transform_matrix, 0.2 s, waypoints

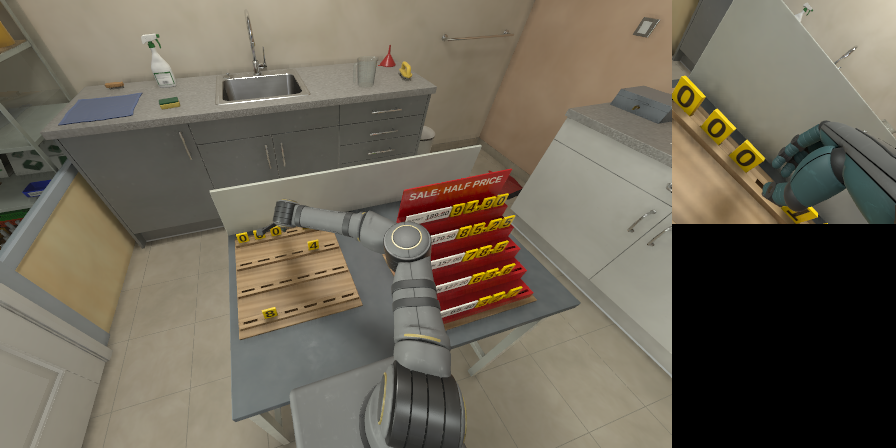R 658 128 91, 14 0 -99, 99 1 14, 17, tips 13 25 104, 18 54 105, 3 54 105. Base. Head -17 46. Camera 18 136 732, 67 -20 -72, -28 -96 0
matrix: -0.009 0.990 0.144 0.658 1.000 0.009 0.000 0.128 -0.001 0.144 -0.990 0.091; gripper: 0.017; thumb: 0.013 0.025 0.104; index: 0.018 0.054 0.105; middle: 0.003 0.054 0.105
base: 0.000 0.000 0.000
head: -0.288 0.799

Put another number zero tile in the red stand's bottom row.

matrix: -0.009 0.988 0.154 0.688 1.000 0.008 0.006 0.154 0.005 0.154 -0.988 0.077; thumb: 0.013 0.024 0.105
head: -0.290 0.799
